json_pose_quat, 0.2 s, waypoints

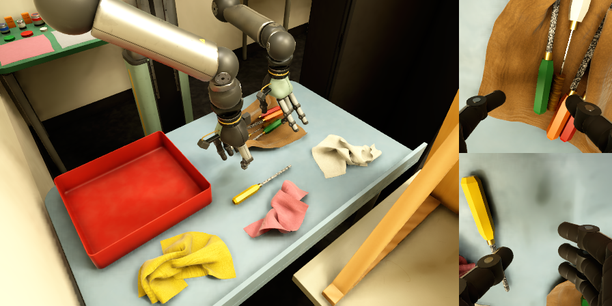R 486 -63 83, 1 14 -99, -100 0 -1, 45, tips 0 -32 145, 23 31 147, 0 31 147, -23 31 147. L 402 154 80, 0 0 -100, -99 -16 0, 60, tips 0 40 145, 23 -100 131, 0 -38 146, -23 -103 129. Base. Camera 974 -440 714, -58 41 -70, 60 80 -2
{"right": {"position": [0.486, -0.063, 0.083], "rotation": [0.052, -0.704, 0.707, 0.047], "gripper": 0.045, "thumb": [0.000, -0.032, 0.145], "index": [0.023, 0.031, 0.147], "middle": [0.000, 0.031, 0.147], "ring": [-0.023, 0.031, 0.147]}, "left": {"position": [0.402, 0.154, 0.080], "rotation": [0.003, -0.762, 0.647, 0.000], "gripper": 0.060, "thumb": [0.000, 0.040, 0.145], "index": [0.023, -0.100, 0.131], "middle": [0.000, -0.038, 0.146], "ring": [-0.023, -0.103, 0.129]}, "base": [0.000, 0.000, 0.000]}

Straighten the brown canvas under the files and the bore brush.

{"right": {"position": [0.431, -0.036, 0.078], "rotation": [0.083, -0.700, 0.704, 0.085], "gripper": 0.060, "thumb": [0.000, -0.040, 0.145], "index": [0.023, 0.038, 0.147], "middle": [0.000, 0.038, 0.147], "ring": [-0.023, 0.038, 0.147]}, "left": {"position": [0.407, 0.158, 0.076], "rotation": [0.002, -0.756, 0.654, 0.000], "thumb": [0.000, 0.039, 0.145], "index": [0.023, -0.103, 0.129]}}
